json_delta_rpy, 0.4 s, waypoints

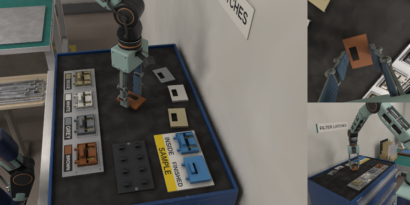R 544 -68 48, -1 1 -100, -70 -71 0, 52. Camera 454 -837 716, 15 73 -67, 98 -18 2

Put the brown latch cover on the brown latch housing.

{"arm": {"position": {"x": -28.1, "y": -35.4, "z": 6.3}, "rotation": {"roll": 0.2, "pitch": 0.1, "yaw": 25.4}, "grip": 0.36}}
